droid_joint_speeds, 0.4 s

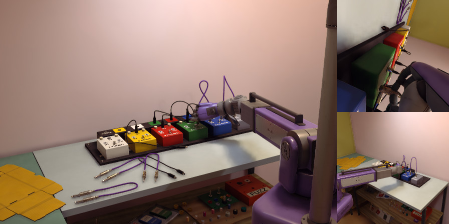R joints 38 83 130 72 -54 -159, 732 -342 89, 84 -36 -41, 40 92 1, 0, tips 15 38 104, 19 56 103, 7 33 70, -8 28 64, -17 31 57. Torso joints 573. Base. Camera -401 1165 797, 61 -71 -34, -76 -65 -2

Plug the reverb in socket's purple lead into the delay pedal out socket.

[0.00, 0.02, -0.004, -0.01, -0.01, 0.02, 1.00, -0.006, -0.033, 0.018, -0.005, 0.035, 0.019, 0.000, 0.000, 0.000, -0.001, -0.001, 0.001, -0.001, 0.000, -0.001, 0.001, 0.000, 0.000, 0.000]
